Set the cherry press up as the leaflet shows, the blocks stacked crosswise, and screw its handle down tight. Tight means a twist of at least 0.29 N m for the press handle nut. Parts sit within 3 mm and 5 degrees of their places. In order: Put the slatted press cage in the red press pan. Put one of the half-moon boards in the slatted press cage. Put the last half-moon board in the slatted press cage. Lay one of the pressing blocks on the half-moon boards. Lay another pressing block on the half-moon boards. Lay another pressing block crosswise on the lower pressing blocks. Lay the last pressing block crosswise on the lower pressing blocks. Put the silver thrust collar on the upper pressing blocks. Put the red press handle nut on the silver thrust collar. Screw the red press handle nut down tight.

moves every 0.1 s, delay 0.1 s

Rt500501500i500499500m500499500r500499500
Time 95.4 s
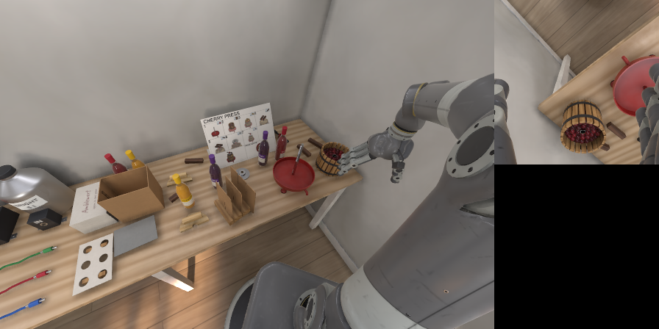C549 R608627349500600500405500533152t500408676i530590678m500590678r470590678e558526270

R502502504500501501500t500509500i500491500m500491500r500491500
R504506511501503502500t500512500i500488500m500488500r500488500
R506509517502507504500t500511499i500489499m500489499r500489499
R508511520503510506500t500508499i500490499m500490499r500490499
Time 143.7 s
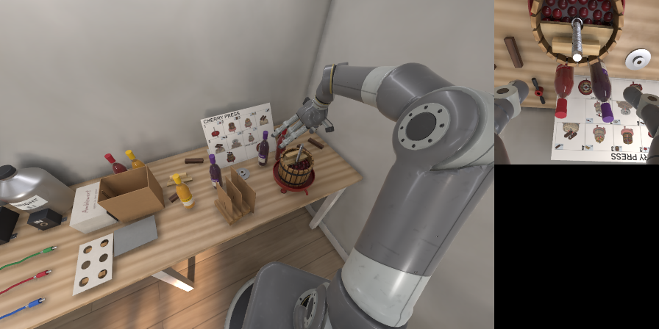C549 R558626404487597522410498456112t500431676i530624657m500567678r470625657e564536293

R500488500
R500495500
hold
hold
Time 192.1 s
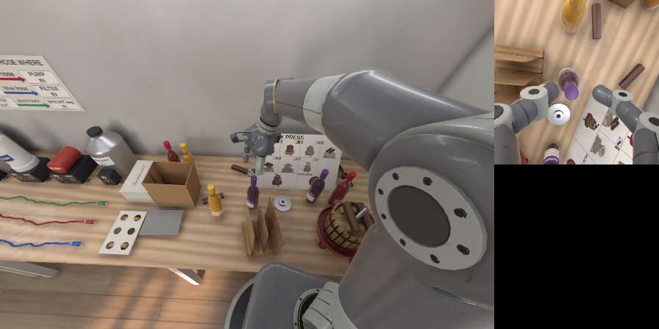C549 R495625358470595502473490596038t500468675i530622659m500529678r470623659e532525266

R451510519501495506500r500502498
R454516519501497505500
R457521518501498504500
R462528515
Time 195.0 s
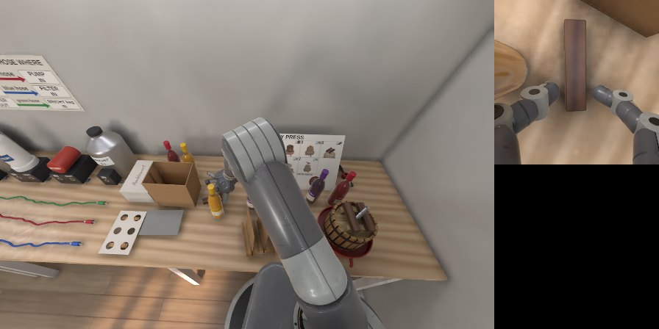C549 R462702370463593501469487594038t500468675i530625657m500529678r470625657e500561309

hold
R501502500
Rt500500501
hold
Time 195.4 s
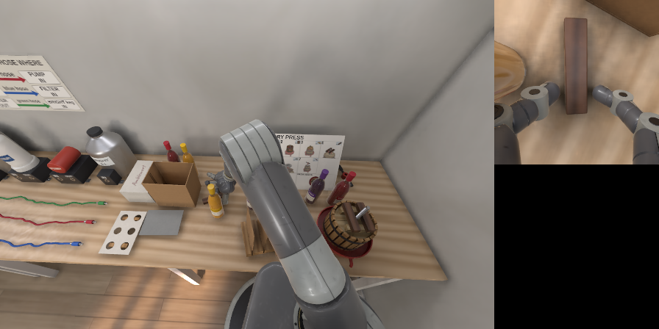C549 R462702371463593501469487594037t500469675i530625657m500529678r470625657e500561309

Rt500503501m500496500
Rt500504500
Rt500505500m500495500
Rt500505500m500495500
Rt500505500m500496500
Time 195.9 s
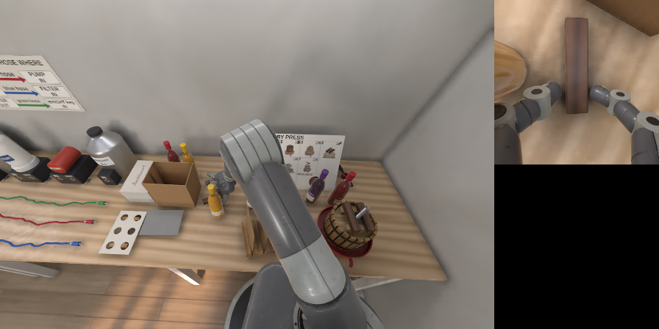C549 R462702371463593501469487594030t500471676i530625657m500525678r470625657e500561309

Rt500505500m500495500
Rt500505500m500495500
Rt500501500m500499500
Rt500507497i500498502m500488495r500497503
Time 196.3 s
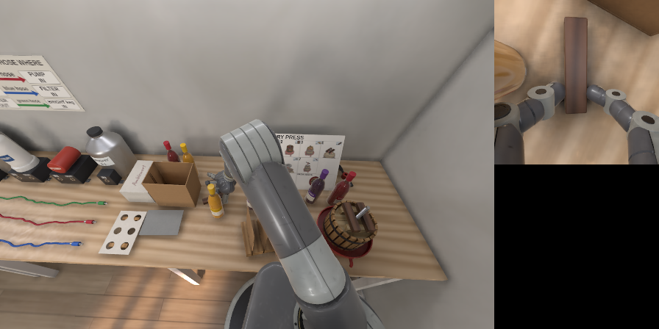C549 R462702371463593501469487594023t500475676i530625657m500522678r470625657e500561309

Rt500515494i500495505m500477490r500493506
Rt500521492i500492507m500470486r500493506
Rt500520492i500492507r500492506
Rt500520492i500492506m500471487r500492506
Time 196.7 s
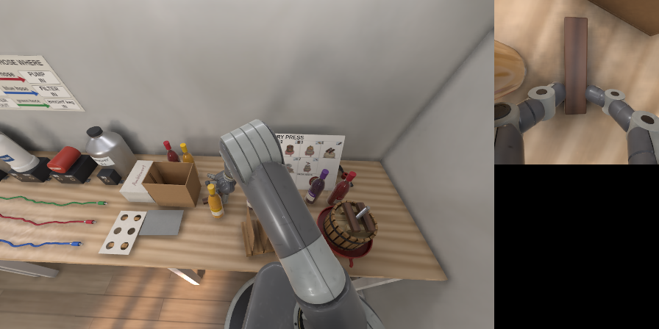C549 R462702371463593501469487594020t500476675i530618663m500519677r470617663e500561309

Ri500492506r500492506
Ri500493505r500492505
R500499500i500493505r500492505
R500491500i500496502r500492505
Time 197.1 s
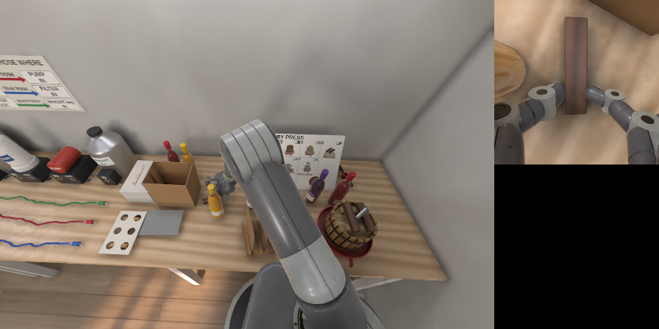C549 R462702371463593501469487594020t500477675i530609670m500519677r470607670e500561309

R500481500t500517494m500474489r500492505
R500468500t500512496m500482493r500493504
R500458500t500508498i500503498m500487496
R500451500t500510497m500486495
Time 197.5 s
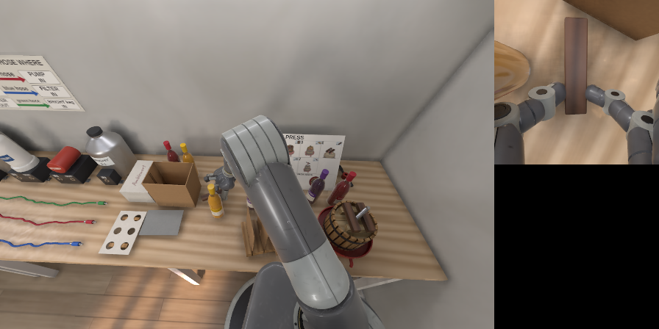C549 R462689371463593502469486594021t500476675i530602674m500520677r470599675e502553303

R500447499t500512496i500506496m500482494
R500446500t500515495m500479492e507478474
R500446500t500516494m500476490
R499446500t500518493m500473488
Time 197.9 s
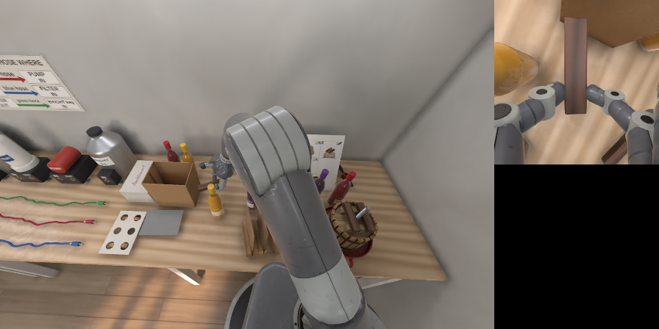C549 R462663371463593502470486594020t500476675i530602674m500520677r470599675e506543292

R502445500t500520492m500471486
R505447499
R510450498
R518455496
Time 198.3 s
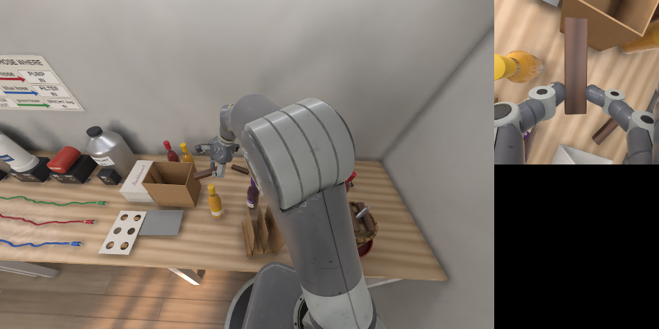C549 R465643370463593502470486594020t500476675i530602674m500519677r470599675e513535283

R526459494e518486482
R535465491499501500500
R541471489
R547478488499502499500
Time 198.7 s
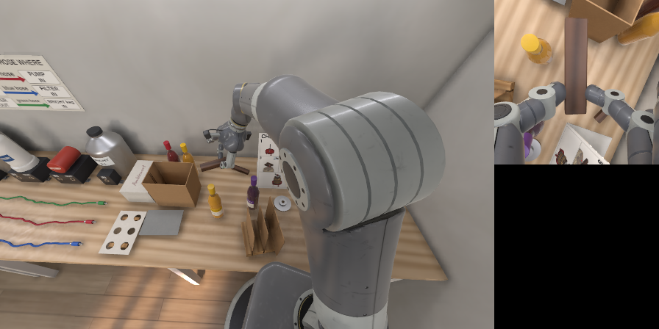C549 R479627366463593502471486595020t500476675i530602674m500519677r470599675e523529274

R551483488499504499500
R552489487499504500500
R552493487499504500500
R553496487499504499500
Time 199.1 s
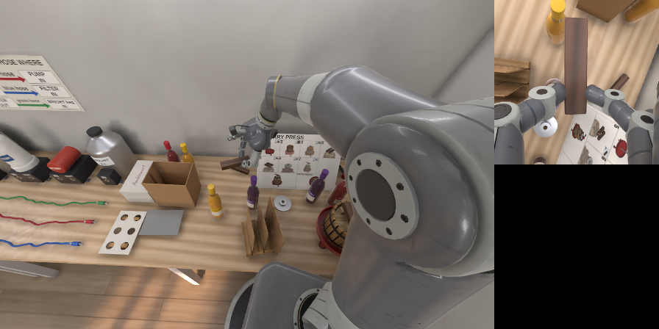C549 R504622360463593505477486596020t500476675i530602674m500519677r470599675e535524265

R553498487499504499500
R553500486499504499500
R553500487499505500500
R553500487500505500500
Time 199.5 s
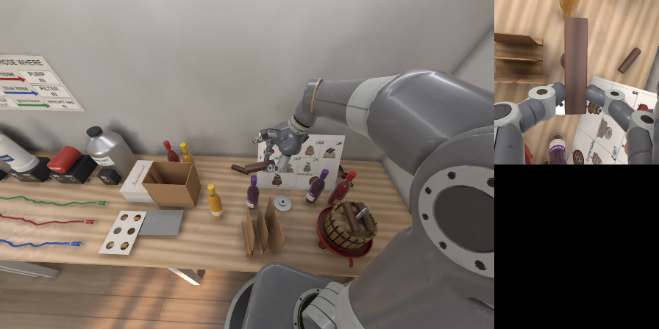C549 R524621355463593506483487598020t500476675i530602674m500519677r470599675e543523258

R553500487500504499500
R553500486499504499500
R552500487499504499500
R552501487499504499500
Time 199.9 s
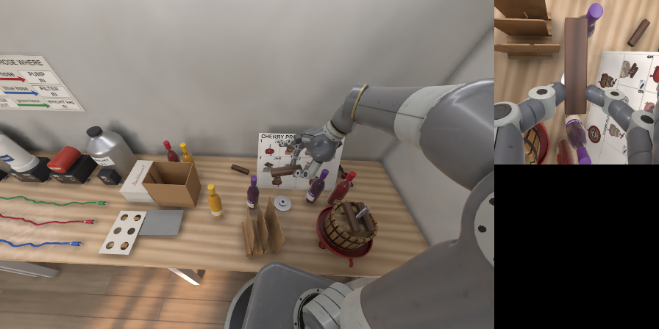C549 R550621348464593509490486599020t500476675i530602674m500519677r470599675e548522253

R552500487499504500500
R552500487499504500500t500518493m500474489r500499500
R552501488500505499500t500520492m500471487
R553503488500505499500r500499500
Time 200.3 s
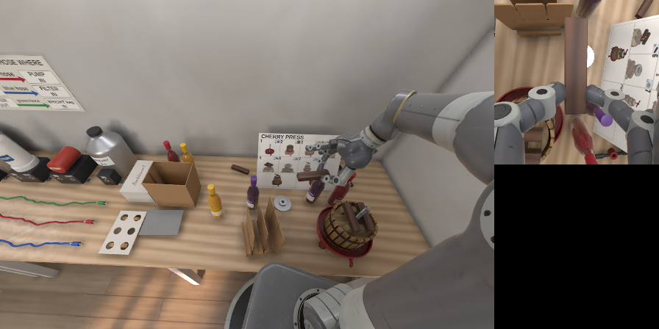C549 R570622343465593511496486599020t500476675i530602674m500519677r470597675e549522255

R553505487499504500500t500518493m500475489r500497501e496503523
R551508488499504500500t500515494m500479491e495505530
R550511488500504499500t500517493m500476489e498506534
R549516487t500519492m500473488
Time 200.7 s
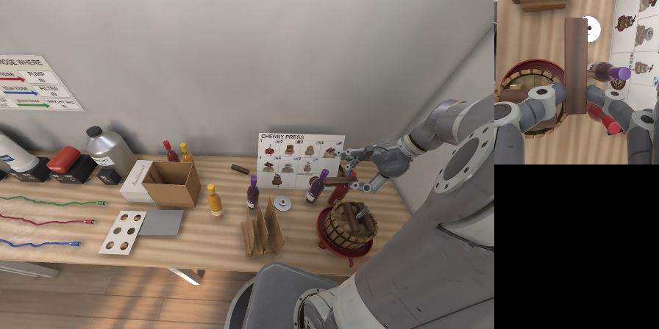C549 R593625337465593513503487599020t500476675i530602674m500519677r470595676e548524267

R545521489t500520492m500471487
R536527490
R526529490
R514527488
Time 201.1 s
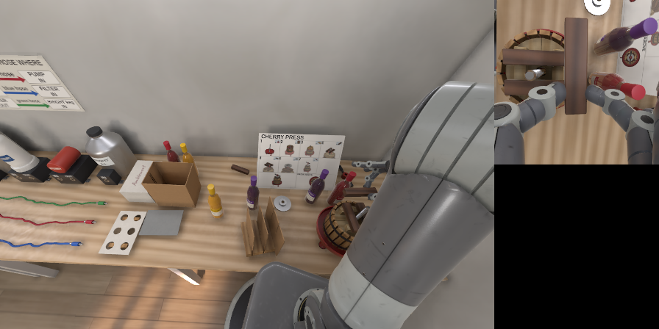C549 R609636332465593513503487599020t500477675i530602674m500519677r470595676e553530283

R504525487500501499500
R500520490
R499514495e499504507
R500508498e498503506
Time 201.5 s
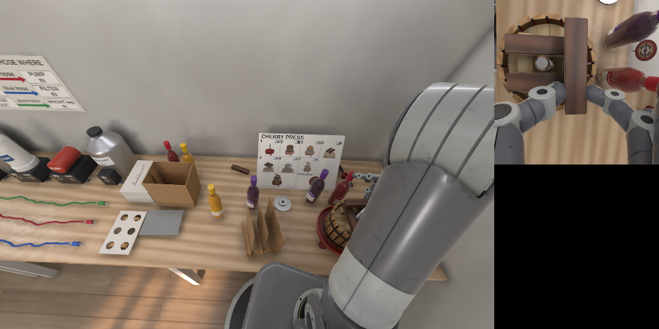C549 R610645329466593514504487599020t500477675i530602674m500519677r470595676e555532287

Rt500515494i500505497m500479491r500499500e500501502
Rt500509497i500504497m500487496r500497501
R500499500i500504497m500488496r500499500
R499500500
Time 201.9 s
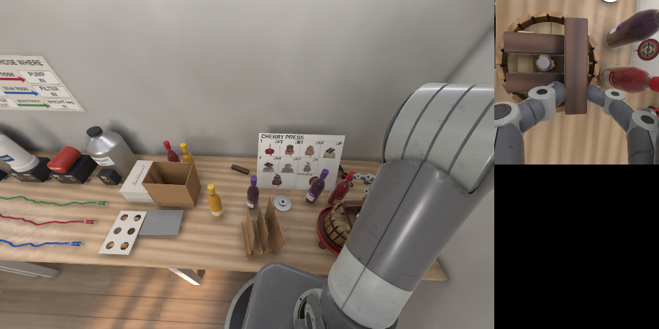C549 R611646328466593514504487599021t500476675i530606671m500520678r470593677e554532288

R499502498498499503500t500509497i500497501r500501500
R499505497496499506500i500495503
R500507498497499506500
R499507498498500504500i500495502
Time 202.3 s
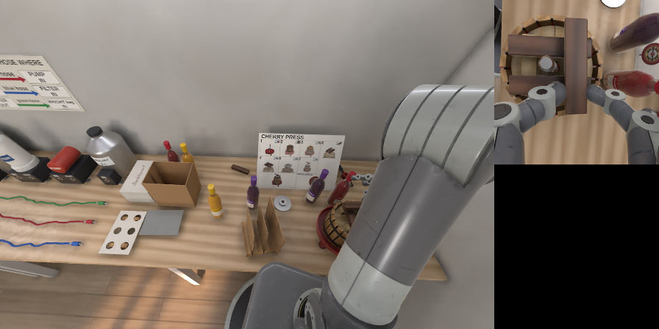C549 R610648327460591510503491600021t500476675i530602673m500520678r470594677e557535292

R499505498499500502500i500498501
R500503500i500498501
R500502500t500510497i500497501m500485495r500501500
Rt500512496i500498501m500482493
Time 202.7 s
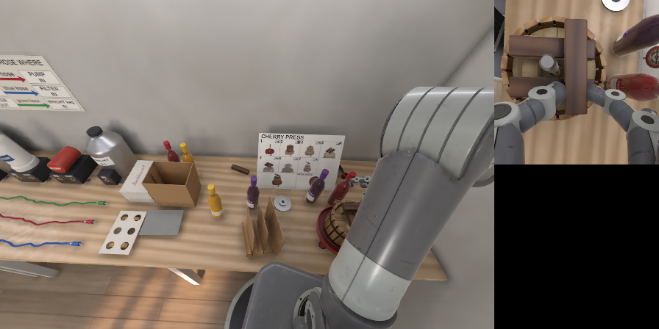C549 R610649327459591509503492600020t500476675i530597675m500520678r470595677e559536293

Rt500514495i500498501m500479492
Rt500516494i500498501m500476490
R500502500t500519492m500471487
R500503500t500520492i500499500m500470486
Rt500519492i500499500
R500504500
R499505500
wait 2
R500500500
hold
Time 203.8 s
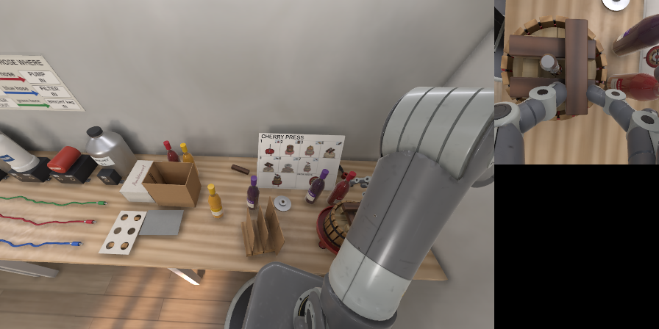C549 R610649327459591509503492600019t500477675i530595676m500520677r470595677e559536294

hold
hold
R500500500
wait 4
Rt500510497m500484494
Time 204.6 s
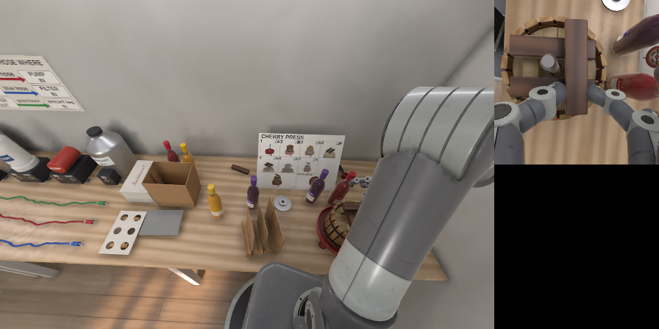C549 R610649327459591509503492600019t500477675i530595676m500520677r470595677e559535293

Rt500501500m500499500
Rt500499500m500501500
Rt500497500m500502500
Rt500496500m500503500
Rt500491500i500509496m500509500r500508496
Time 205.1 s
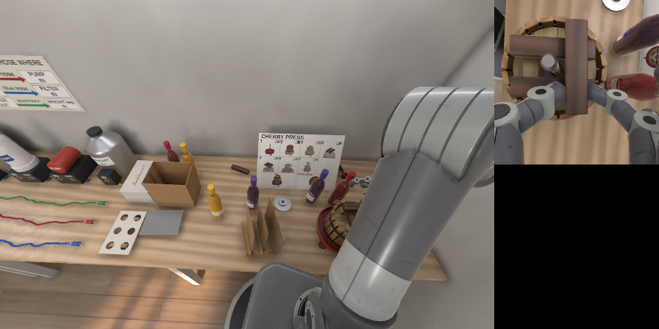C549 R610649327459591509503492600025t500475675i530595676m500523678r470595677e559535293

Rt500480500i500519490m500517500r500517491
Rt500471500i500519489m500523500r500521487
Rt500462499i500514490m500526500r500518487
Rt500453495i500509493m500527500r500510492
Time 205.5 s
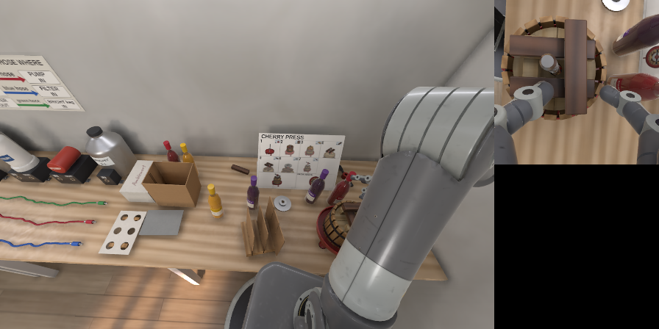C549 R610649327459591509503492600082t500445675i530615665m500550678r470614666e559535293

Rt500454493i500510492m500525500r500508493
Rt500464492r500508493
Rt500492500i500505496r500509492
Rt500511505r500509492
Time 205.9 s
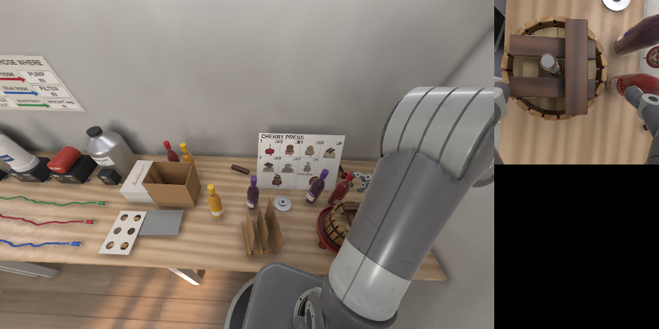C549 R610649327459591509503492600137t500410671i530624658m500570678r470620661e559536293

Rt500517506r500505496
Rt500513504m500501500r500504496
R500496500r500502498
R499489500t500504501r500501499
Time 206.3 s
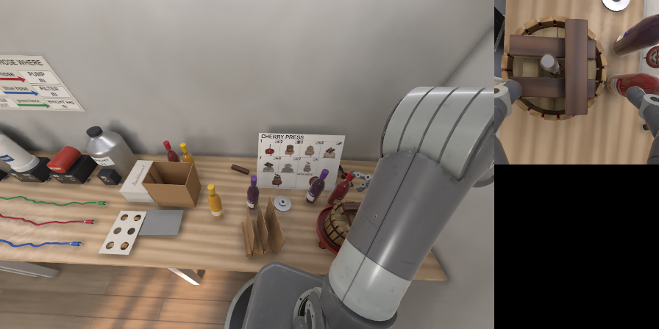C549 R610648327459591509503492600123t500424675i530624658m500571678r470624657e558535293

R503480502t500502501
R509471504t500501500
R509468507
R503470510
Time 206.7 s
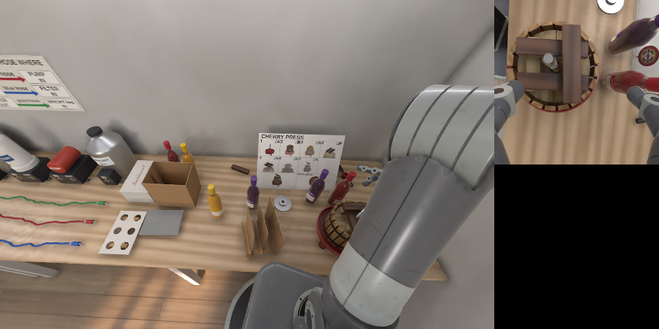C549 R613637329459591509503492600122t500426676i530624658m500571678r470625657e558533288

R490475514500499500500
R475480520500497499500e484493490
R464485525499493497500e478493489
R457492529499489494500e478494488
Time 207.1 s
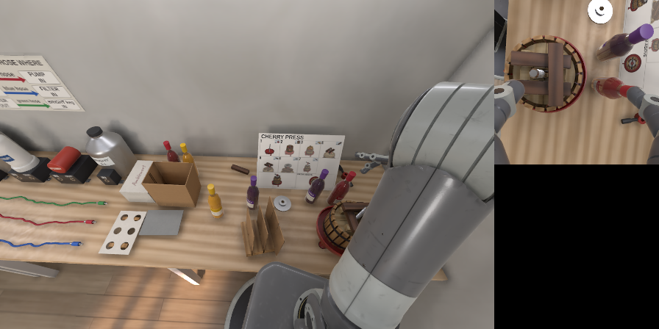C549 R603628337461592506498492600122t500426676i530624658m500571678r470625657e552530284

R455496531500487493500e480494488
R455497530500487493500e482496491
R455497530501487493500e483497494
R454498531502486493500e484499496
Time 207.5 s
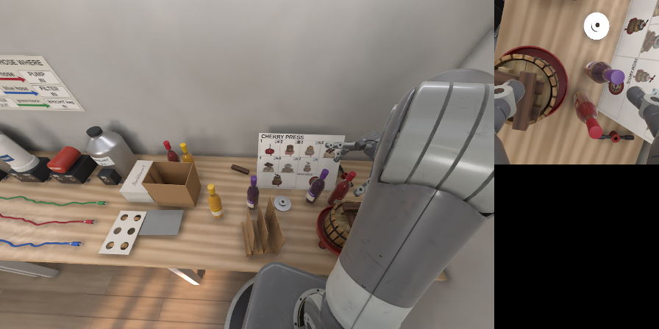C549 R584626350471596499477494597122t500426676i530624658m500571678r470625657e544528280

R454497531502486493500e484500499
R454497530502487493500
R454497530502487493500
R455498530503486493500
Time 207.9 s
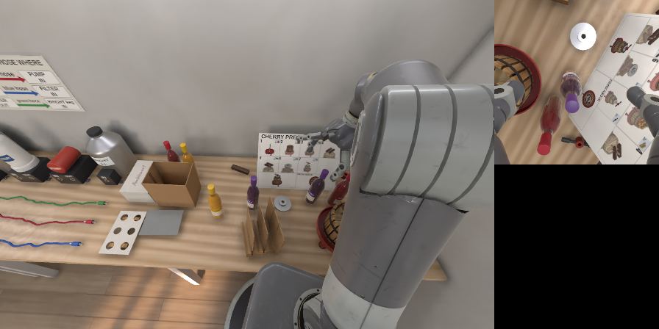C549 R564625364482598497457495590122t500426676i530624658m500571678r470625657e537529280

R454498530503486494500
R454498530504487494500
R455498530504487494500e478508509
R455497529504487494500
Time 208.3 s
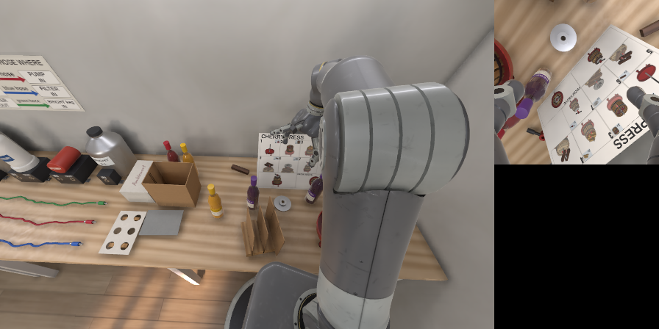C549 R544624378493600499439497579122t500426676i530624658m500571678r470625657e528532285

R454497530505487494500
R455498529505487494500
R456498529505486494500
R455498530506486495500e478513512
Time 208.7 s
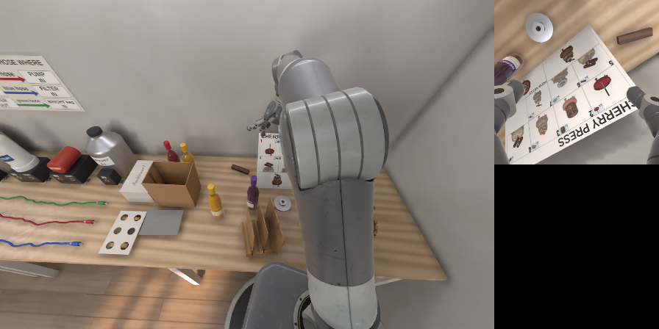C549 R524623391502600504423499564122t500426676i530624658m500571678r470625657e519537291

R455498530507487496500e478514511
R455497529507487496500
R456498529506487496500
R456500529506489496500
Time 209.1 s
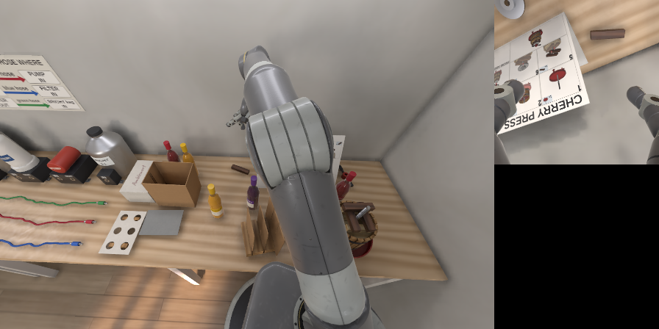C549 R504622404507599514412500548122t500426676i530624658m500571678r470625657e510544297

R460507527505492497500
R465515524503495499500
R476527518
R488539509
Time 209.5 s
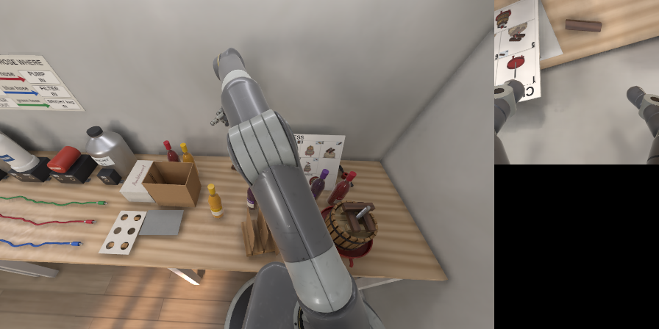C549 R489629414509598518409501540122t500426676i530624658m500571678r470625657e504555306

R497546503e490510503
R500550500
R501554500
R502555500
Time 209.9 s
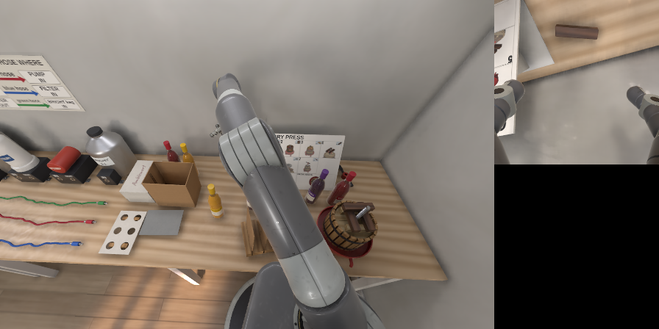C549 R487651416509598518409501540122t500426676i530624658m500571678r470625657e500560309

R503554499
R502553499
R502553500e492519509
R501550500e492520509
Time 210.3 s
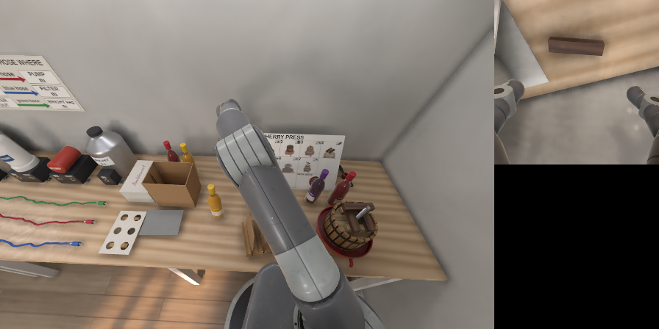C549 R488675416509598518409501541122t500426676i530624658m500571678r470625657e497568313

R501543499e495518508
R502535499e497515507
R502527500
R500519499
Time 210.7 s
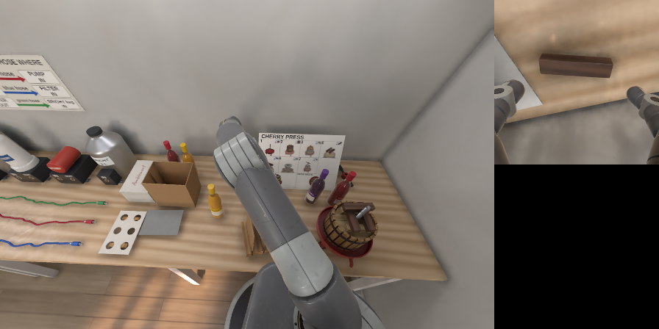C549 R488691416509598518409501541122t500426676i530624658m500571678r470625657e495576317

R500512499
hold
hold
hold
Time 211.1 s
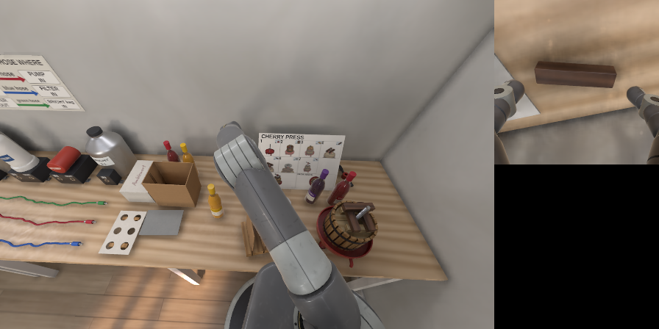C549 R488694415509598519409500540122t500426676i530624658m500571678r470625657e495577317

hold
R500503501
R500507501501501500500
R500511501
R500513500
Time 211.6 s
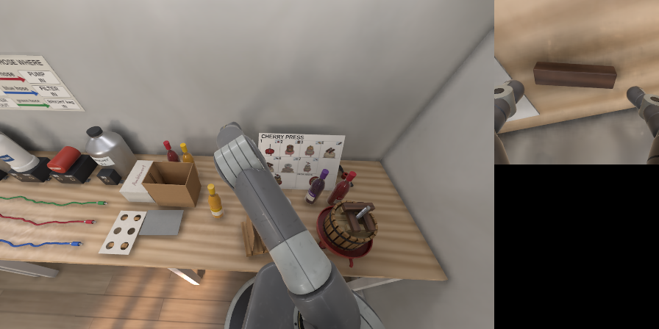C549 R488696416509598519409500541122t500426676i530624658m500571678r470625657e494579318

R501514500
R501513501
R500509500
R500506500
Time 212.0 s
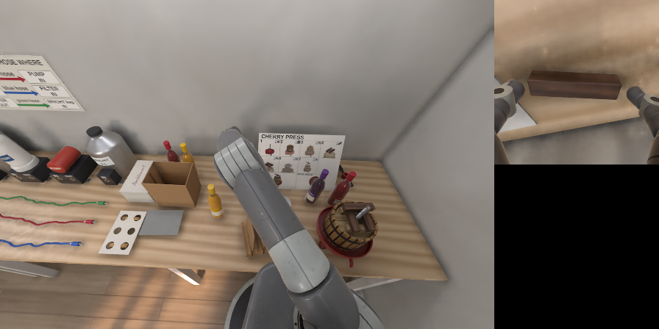C549 R488702416509598519409500541122t500426676i530624658m500571678r470625657e494582319

R500503500
hold
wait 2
Rt500505500m500496500
hold
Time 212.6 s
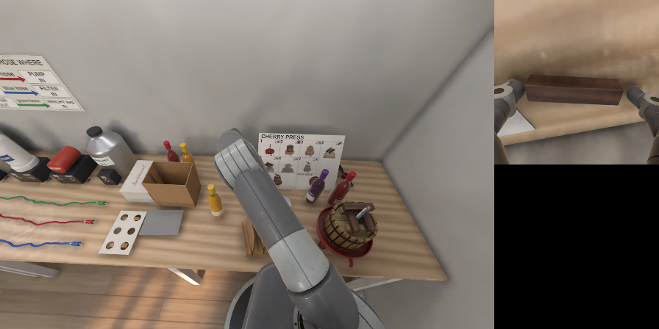C549 R488703416509598519409500541122t500426676i530624658m500571678r470625657e494582320

Rm500496500
Rt500503500m500496500
Rm500496500
Rt500503500m500496500
Rt500503500m500495500
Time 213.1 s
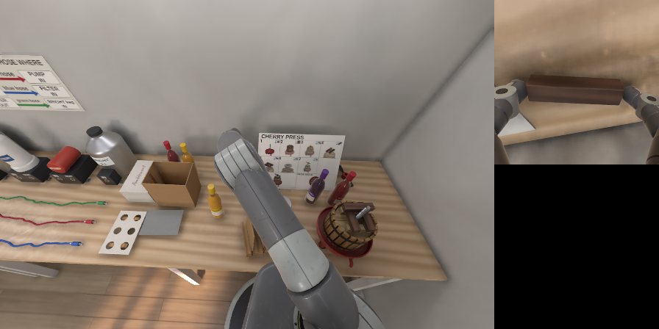C549 R488703416509598519409500541107t500432676i530624658m500563678r470625657e494582320

Rt500504500m500495500
Rt500500501m500499500
Rt500508501i500499501m500487500r500496503
Rt500517501i500496504m500473499r500493506
Rt500524500i500492507m500464497r500493506
Ri500491507m500466497r500492506
Rt500526499i500492506m500464496r500492506
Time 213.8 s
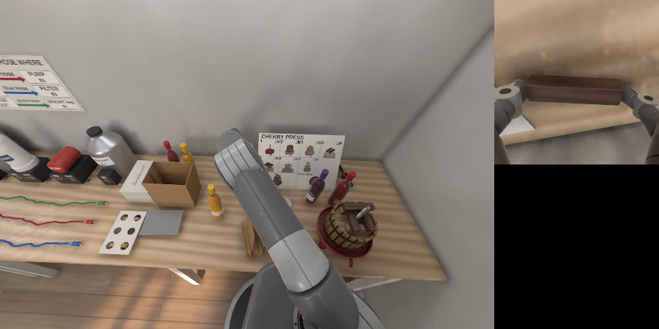C549 R488703416509598519409500541104t500433676i530618663m500560678r470618662e494582320

Ri500492506r500492506
Ri500492505r500492505
Ri500493504m500463496r500492505
R500494500i500497502r500492505
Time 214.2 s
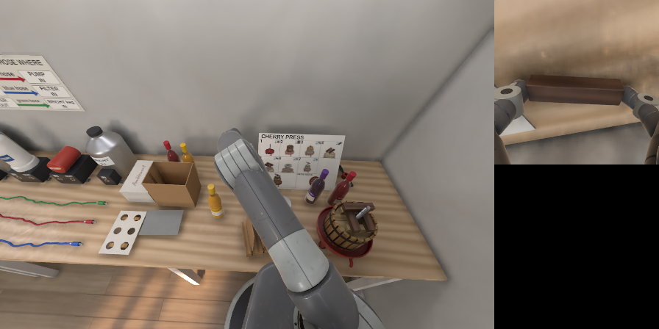C549 R488703416509598519409500541103t500434676i530608670m500561678r470608670e494582320

R500485500i500495503r500492505
R500473500
R501462499i500497502r500497501
R501453500i500498501e502477488
